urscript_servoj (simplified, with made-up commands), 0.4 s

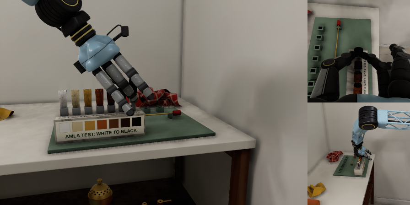R joints -8 78 -53 102 -127 -18 -46, 572 -489 120, -14 -59 -80, -97 24 -1, 12, tips 0 -20 175, 30 96 176, 0 15 177, -30 103 173. Torso joints 708. Camera -51 -203 246, 85 -49 -22, -50 -87 0
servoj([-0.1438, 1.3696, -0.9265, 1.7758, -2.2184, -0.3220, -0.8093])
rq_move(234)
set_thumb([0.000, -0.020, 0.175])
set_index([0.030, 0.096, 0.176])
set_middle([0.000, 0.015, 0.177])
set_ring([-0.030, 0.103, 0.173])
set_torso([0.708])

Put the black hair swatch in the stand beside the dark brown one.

servoj([-0.1386, 1.3837, -0.9173, 1.7669, -2.2112, -0.3144, -0.8072])
rq_move(255)
set_thumb([0.000, -0.009, 0.171])
set_middle([0.000, -0.003, 0.169])
set_ring([-0.030, 0.108, 0.170])
